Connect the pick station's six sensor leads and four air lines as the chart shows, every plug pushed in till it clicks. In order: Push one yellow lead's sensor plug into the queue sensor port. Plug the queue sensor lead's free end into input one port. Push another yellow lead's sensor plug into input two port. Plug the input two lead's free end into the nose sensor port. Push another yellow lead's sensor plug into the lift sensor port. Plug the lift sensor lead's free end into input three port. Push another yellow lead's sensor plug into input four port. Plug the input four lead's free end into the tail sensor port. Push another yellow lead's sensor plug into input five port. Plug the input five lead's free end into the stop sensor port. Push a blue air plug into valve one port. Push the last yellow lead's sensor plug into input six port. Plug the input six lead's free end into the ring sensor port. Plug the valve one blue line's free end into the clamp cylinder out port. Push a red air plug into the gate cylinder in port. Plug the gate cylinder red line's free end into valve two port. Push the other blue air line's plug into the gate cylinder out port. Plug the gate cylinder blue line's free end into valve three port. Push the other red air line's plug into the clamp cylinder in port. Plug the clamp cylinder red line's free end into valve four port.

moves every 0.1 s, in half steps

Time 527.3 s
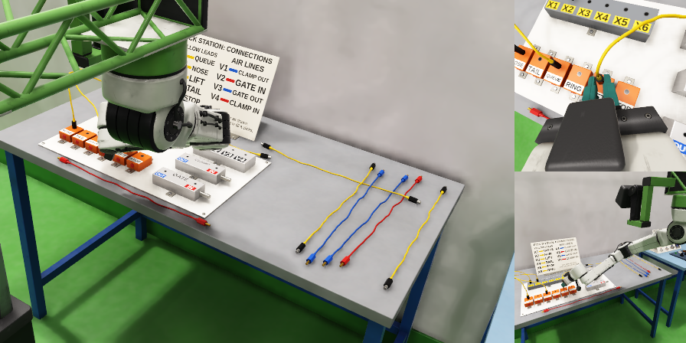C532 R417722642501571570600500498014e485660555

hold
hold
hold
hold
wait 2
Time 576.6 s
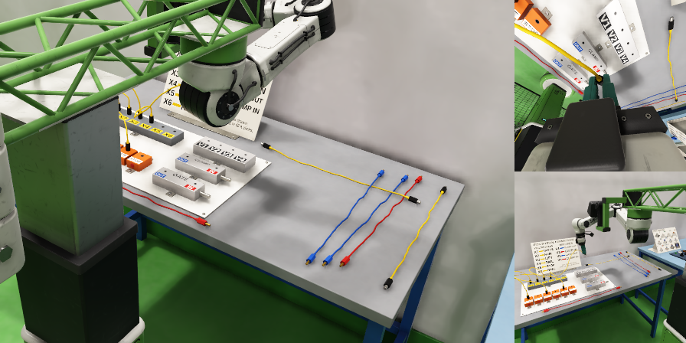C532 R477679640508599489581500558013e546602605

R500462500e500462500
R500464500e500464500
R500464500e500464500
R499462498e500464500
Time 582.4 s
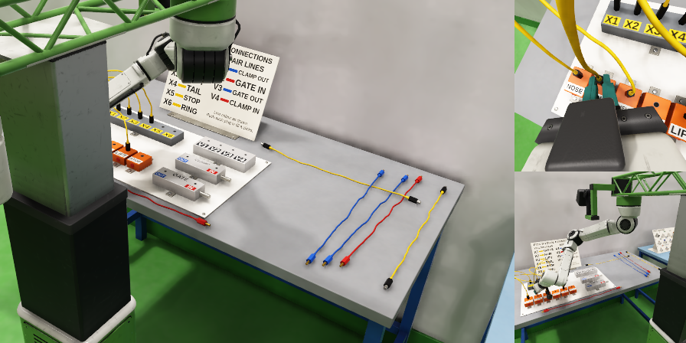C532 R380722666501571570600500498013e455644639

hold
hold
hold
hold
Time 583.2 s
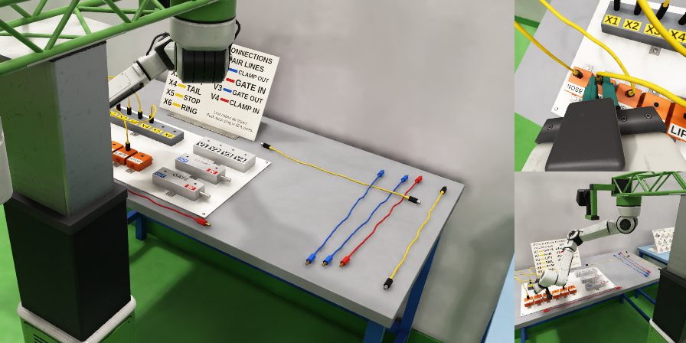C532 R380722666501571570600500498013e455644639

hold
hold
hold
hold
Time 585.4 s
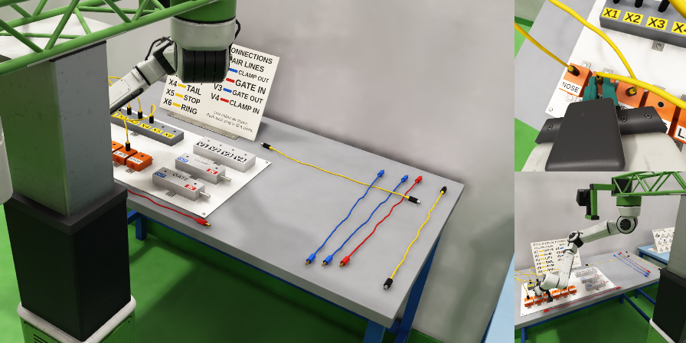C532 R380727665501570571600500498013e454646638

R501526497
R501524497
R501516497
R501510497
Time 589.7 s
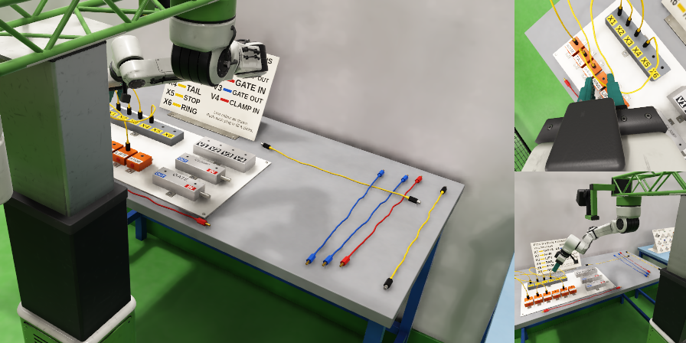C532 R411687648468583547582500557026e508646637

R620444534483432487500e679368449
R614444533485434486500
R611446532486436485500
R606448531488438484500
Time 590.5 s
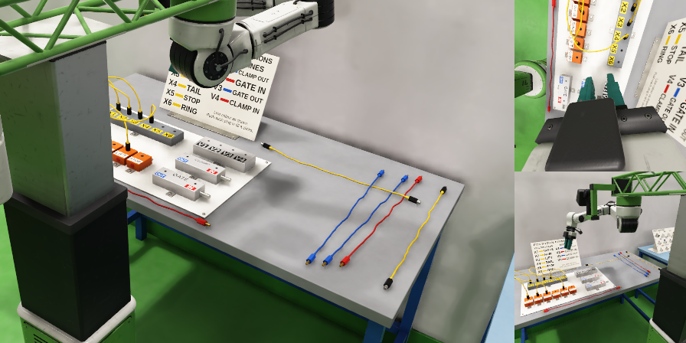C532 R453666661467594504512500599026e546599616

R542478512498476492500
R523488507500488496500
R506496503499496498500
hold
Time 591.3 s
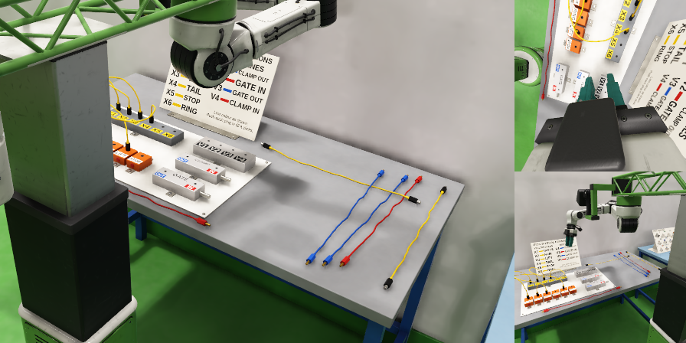C532 R459664662469595501504501600026e548597615

B511471500
B514460500
B516455500
B516457500
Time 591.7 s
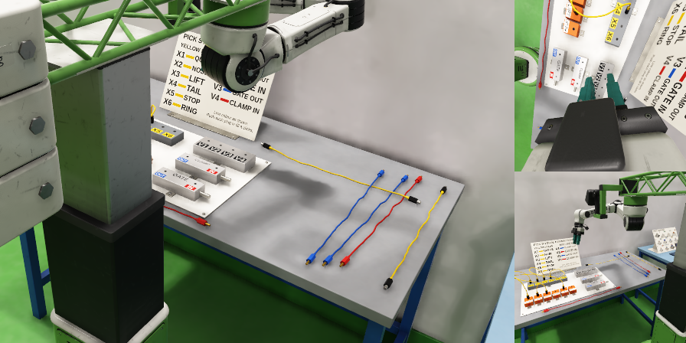C532 R478664658469595501504501600026e565597612

B513465500
B508478500
hold
hold
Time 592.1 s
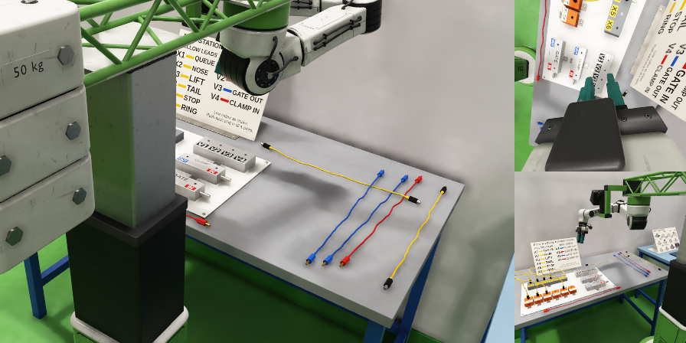C532 R485664657469595501504501600026e575597610

hold
hold
hold
hold
R500502500 B500500500
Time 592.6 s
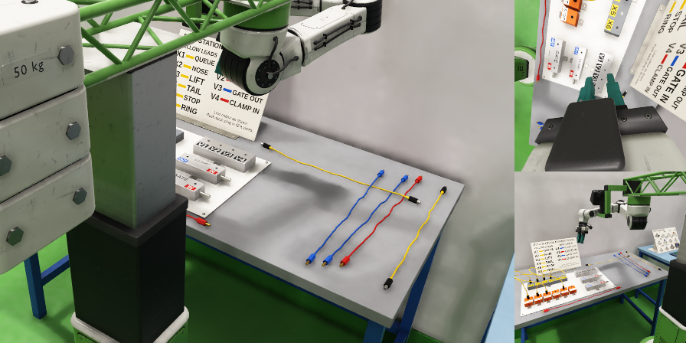C532 R486664657469595501504501600026e575597610

R500514500e500514500
R500532500e500532500
R499546498e500546500
R499552498e501552502
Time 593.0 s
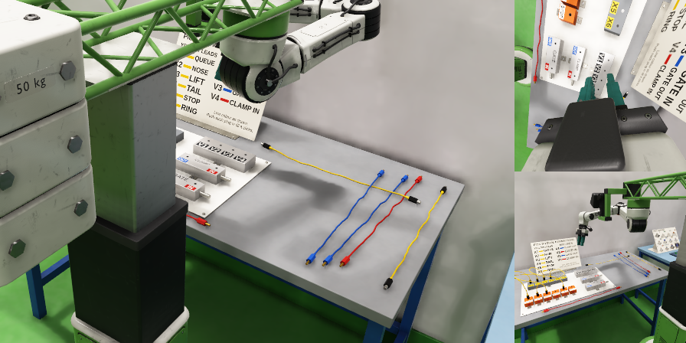C532 R486671657469595501504501600026e576603610

R500546500e501544502
R500534500e500534500
R500534500e499534498
R500538500e499540498
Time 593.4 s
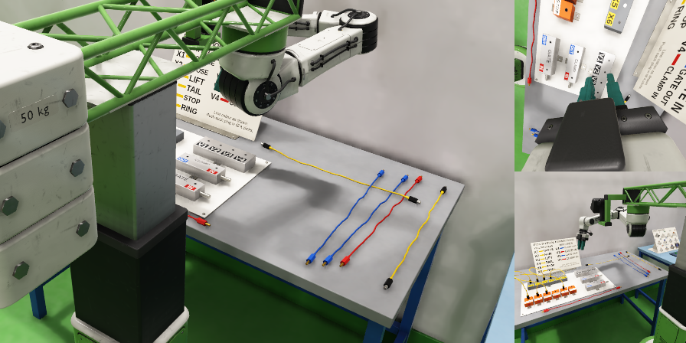C532 R486680657469595501504501600026e576612610

R500532500e499536498
Re501520497
R500502500
hold
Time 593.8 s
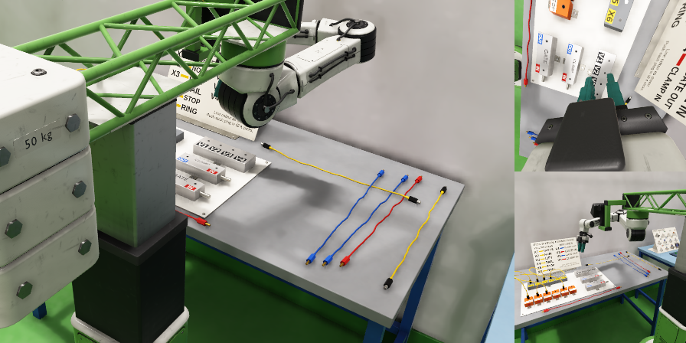C532 R486683657469595501504501600026e575617610

hold
hold
R510498494
R522494490499500498500
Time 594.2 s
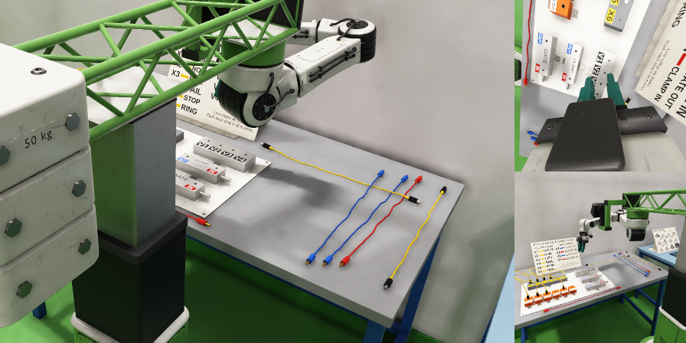C532 R487684657469595501504501600026e576617609

R543490482500500496500
R563486473500502493500e533478450
R587480463499502491500e545470427
R604474456499502491500e548470412
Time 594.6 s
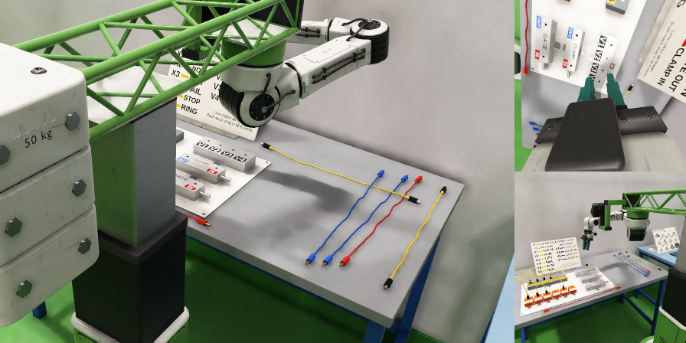C532 R500681651473596501505500600026e583613599

R615474451498502489500e548474400
R617474450499500487500e542474397
R618478452499498487500e534478396
R619484454499494487500e528484400
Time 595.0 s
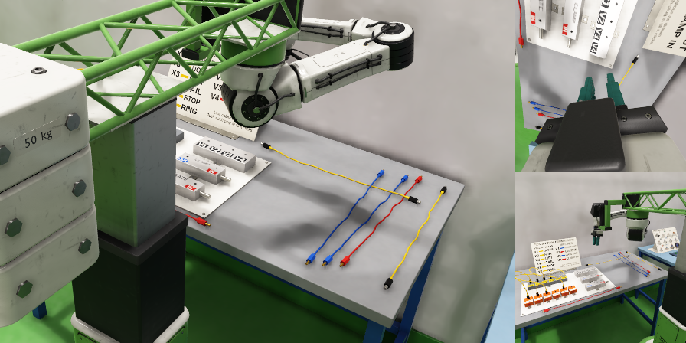C532 R524675641481598501505500600026e592608577

R620498455498488485500e522496411
R617514459498480485500e518506420
R616532465500472484500e515518431
R616546469501464481500e515526438
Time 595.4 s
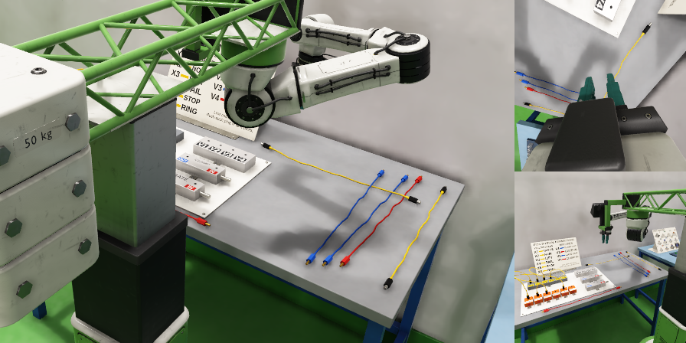C532 R549678633492600499492500600026e596609559

R617554471504460479500e512528437
R616558472506458478500
R616560472507456480500
R617560474508456482500e504538431
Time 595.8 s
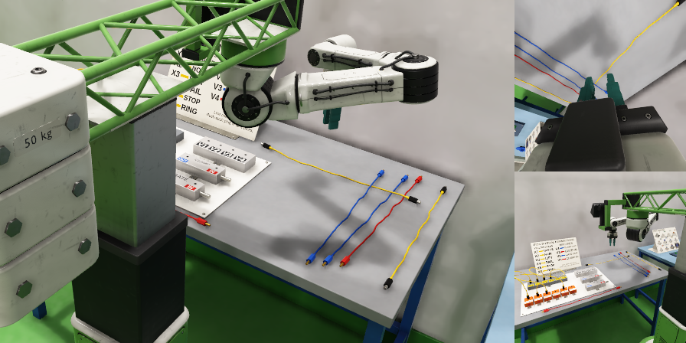C532 R574690626506600502462500593026e599617545

R617560474509458481500
R617558474511458480500
R618554475514462480500
R620550476518466480500e487546426
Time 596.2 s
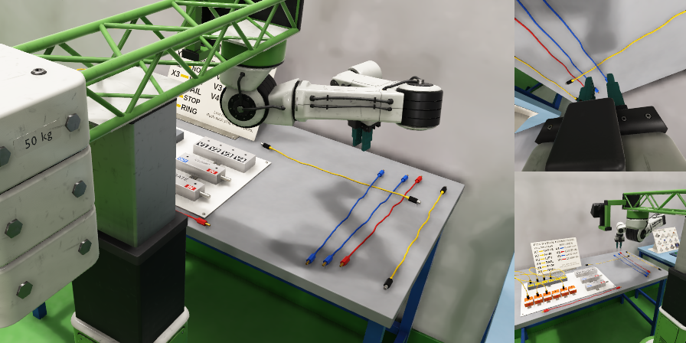C532 R599702621517598513437500577026e598625529

R621546478522472478500e484544428
R624542478524476477500e481550432
R626540482525478476500
R626538482528482477500
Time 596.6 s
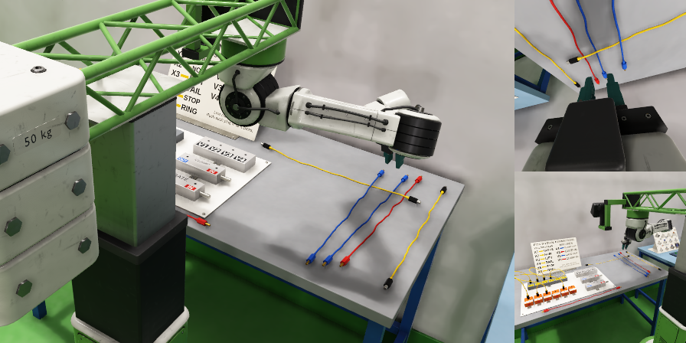C532 R625711616527591532423500564026e594636515

R624534483530484476500
R622534482529484478500
R608530486527486482500
R589526490521488485500
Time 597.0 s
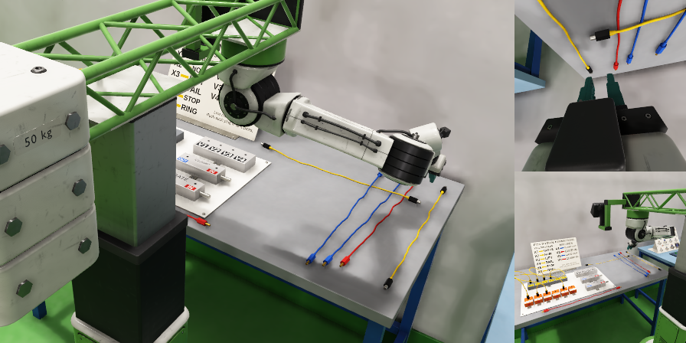C532 R650718612535578553417500555026e591647509

R562520496516492488500
R542512501511494491500
R522506501
R508504502502500499500
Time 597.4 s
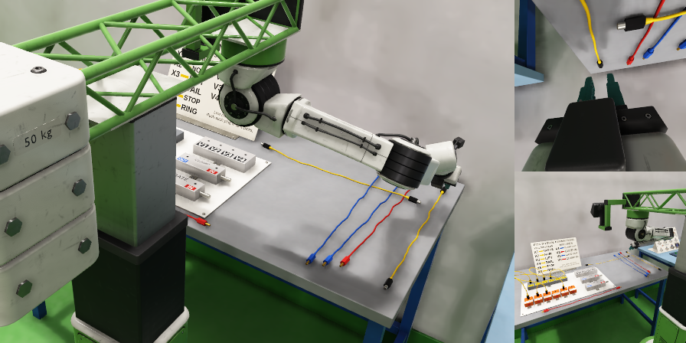C532 R660721612536571560414500551026e591649511

hold
hold
hold
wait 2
R504504507
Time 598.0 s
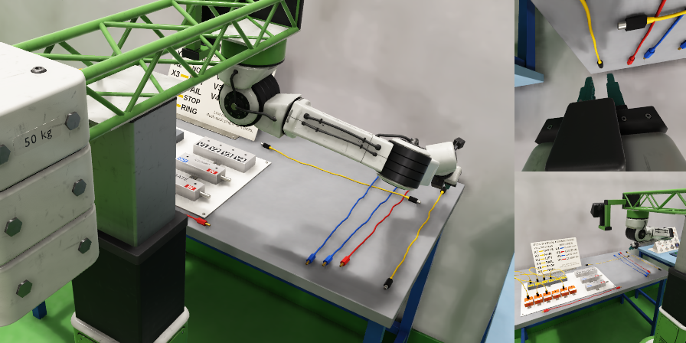C532 R660721612537571560414500552026e591650511

R510512517
R520524535
R529534546
R531542554
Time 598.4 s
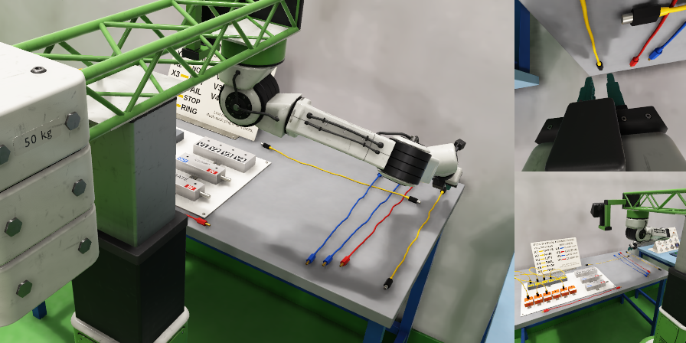C532 R664726619536571560414500551026e594652520

R531544549
R522540538498500501500
R515532521
R508522509
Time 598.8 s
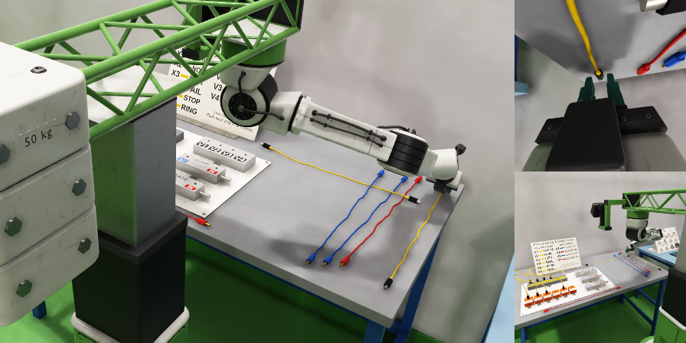C532 R669735627536572560414500551026e597655534

R504514502
R501506502
hold
hold
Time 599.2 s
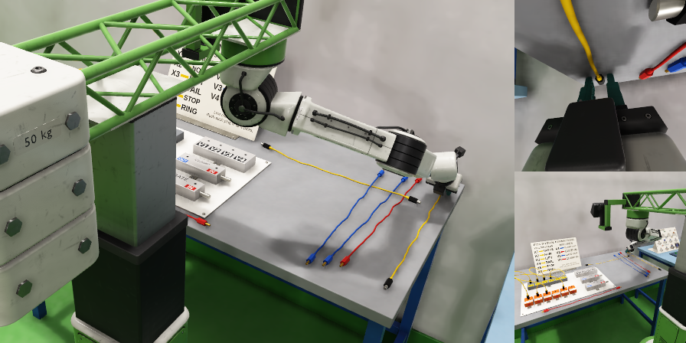C532 R670737627536572560414500551026e597656535

hold
R500498500500500500474
hold
hold
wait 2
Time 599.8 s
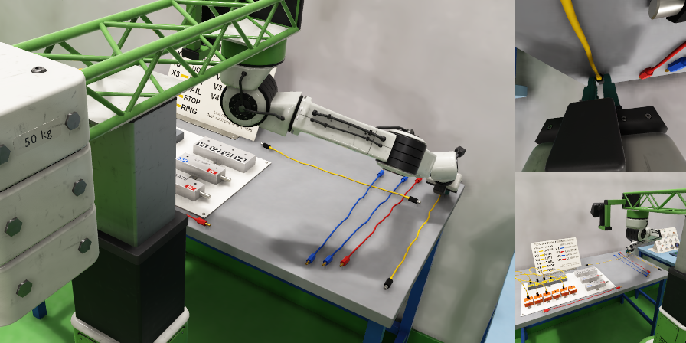C532 R670737627536572560414500551015e597656535

hold
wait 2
R499492498
R498482497
R493464495
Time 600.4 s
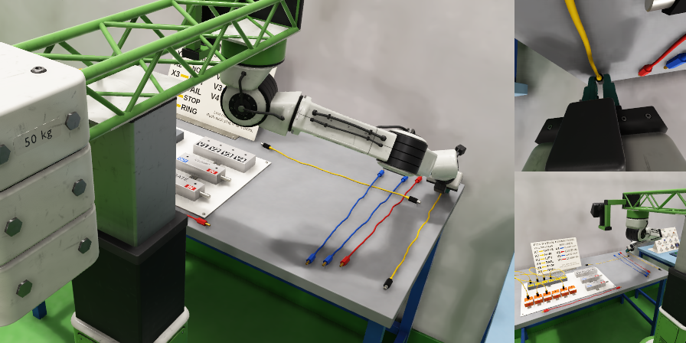C532 R669734627536572560414500552014e597655534

R485448495
R473426493498504501500
R461408493497506502500e495462447
R449396495495506503500e493452448
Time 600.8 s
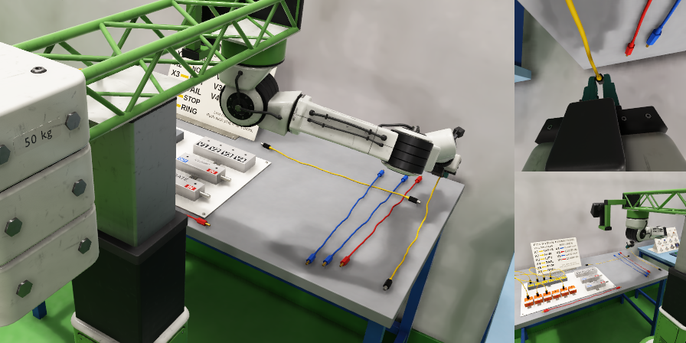C532 R663718625537573557416500554014e596649525

R436392498494508506500e496438458
R429390497494508506500
R425390498494510506500
R426386499492510507500
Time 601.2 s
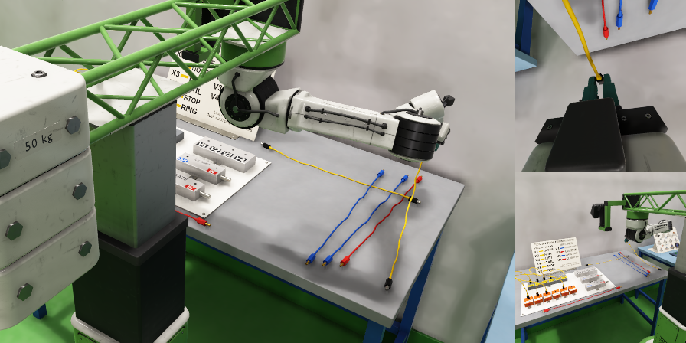C532 R648694625539576552420500560014e595635516

R424388501492510507500
R423388499492510507500
R423388499492510507500
R424388501492510507500
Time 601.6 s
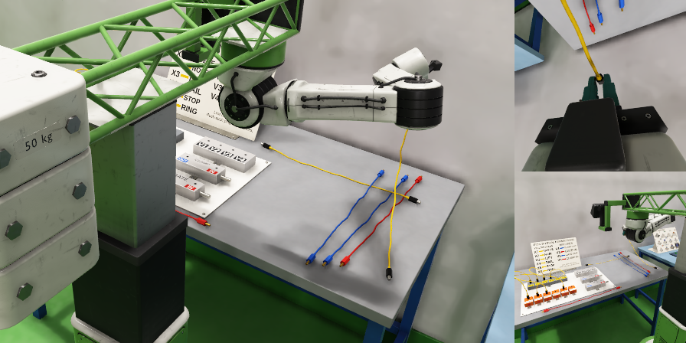C532 R632670624539580545425500566014e592615514

R426388499492510507500e480416505
R424388501492510507500e487446505
R424390501493510509500e495470512
R419406504491514512500e505484529
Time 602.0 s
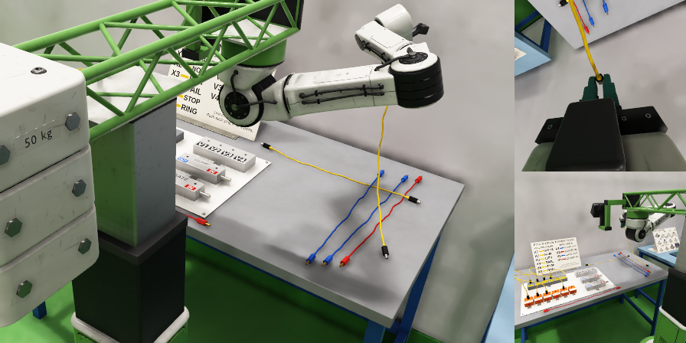C532 R616647624539584538430500572014e589603515

R411422506486518515500e515488554
R401450514479526524500e520484581
R393476519477534532500e516476599
R383502526475540540500e508466609
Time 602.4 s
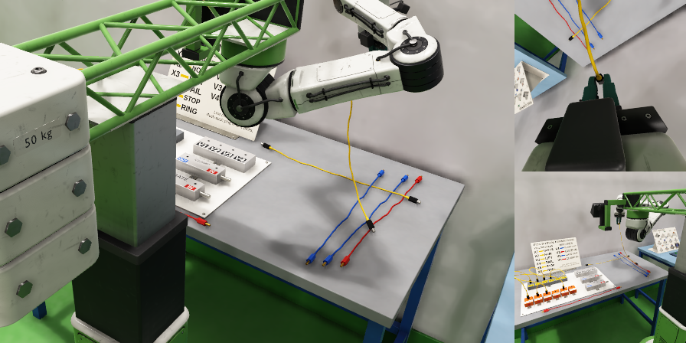C532 R595638627528594519447499585014e592600530

R374522530474546547500e501466608
R371532534477548553500e501482597
R371534534481548555500e514528587
R370534532487550556500
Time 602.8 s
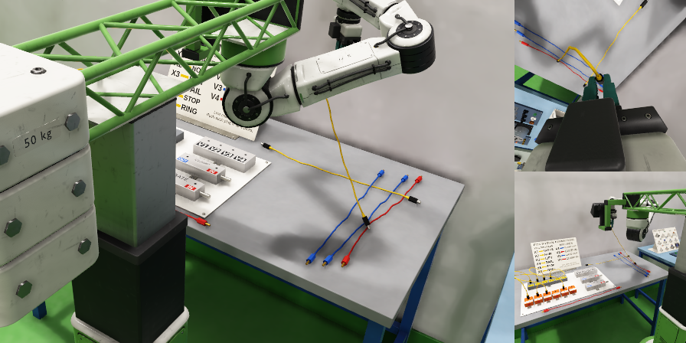C532 R568645633494600499480500598014e593597550

R369536533490550559500
R370536535498546557500e516548528
R373540537502542552500e516552519
R376542538505538544500e512548521
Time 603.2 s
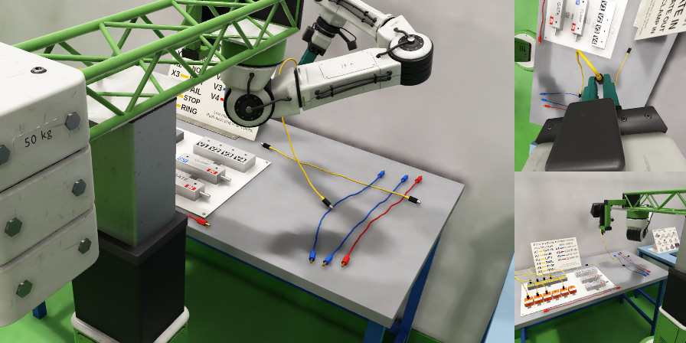C532 R542654640459591505512500599014e596607557

R378546541505532536500e507540528
R381552546505524525500e501530546
R384556547506518518500e493522564
R385558549505516513500e488516574
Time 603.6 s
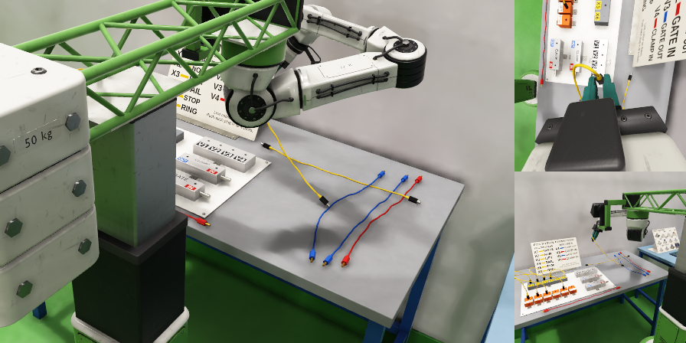C532 R517665650446583515529501596014e596614567

R387558548505514513500e479512584
R385558549504514511500
R385558549506514510500
R388558549506512510500
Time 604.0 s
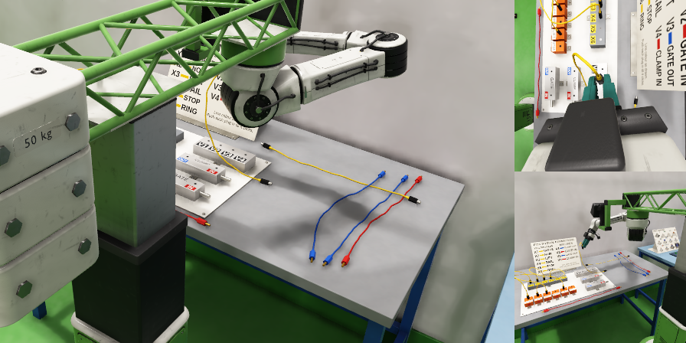C532 R493678660443579523538501593014e591616586

R387558548506512510500
R387560548506514510500
R387560548506514510500
R389560548506512510500
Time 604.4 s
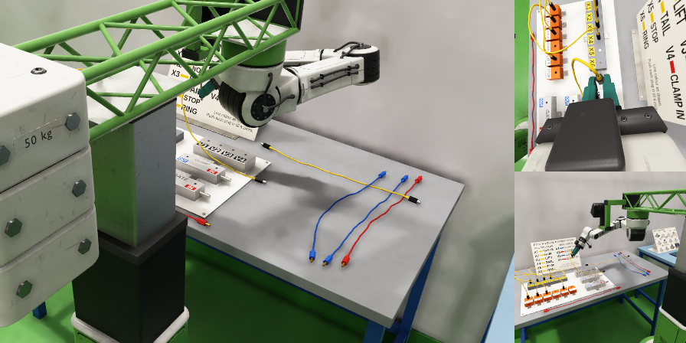C532 R473689669440574530545501589014e580631606

R391562547505510509500e427612573
R399566545504508507500e421602563
R410568544505508504500e422596548
R424572540e428584535
